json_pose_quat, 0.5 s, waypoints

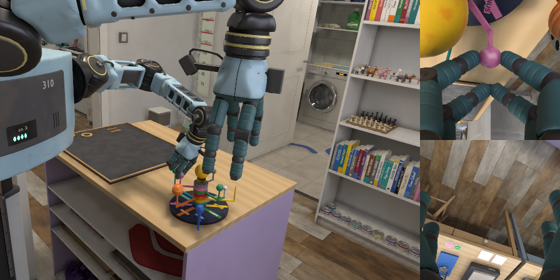R 563 -93 1218, 0 0 -100, 0 100 0, 112, tips 19 -66 131, 19 66 131, -19 66 131, -19 -66 131. L 296 390 913, -40 8 -91, -20 -98 0, 16, tips 18 16 131, 19 -16 131, -19 -6 127, -19 7 127. Base. Camera 648 -544 1400, -24 90 -35, 95 29 9
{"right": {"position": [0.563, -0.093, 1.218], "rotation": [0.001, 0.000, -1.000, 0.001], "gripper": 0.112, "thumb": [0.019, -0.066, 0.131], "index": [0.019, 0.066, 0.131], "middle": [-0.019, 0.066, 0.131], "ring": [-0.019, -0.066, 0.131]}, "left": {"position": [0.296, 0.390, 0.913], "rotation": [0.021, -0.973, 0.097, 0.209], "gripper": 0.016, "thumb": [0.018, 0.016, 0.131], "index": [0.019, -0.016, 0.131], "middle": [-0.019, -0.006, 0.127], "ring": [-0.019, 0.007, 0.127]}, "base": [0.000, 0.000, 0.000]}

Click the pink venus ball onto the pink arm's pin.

{"right": {"position": [0.564, -0.092, 1.217], "rotation": [0.000, 0.000, -1.000, 0.001]}, "left": {"position": [0.296, 0.389, 0.915], "rotation": [0.020, -0.973, 0.093, 0.210], "gripper": 0.026, "thumb": [0.018, 0.022, 0.131], "index": [0.019, -0.022, 0.131], "middle": [-0.019, -0.013, 0.128], "ring": [-0.019, 0.014, 0.128]}}
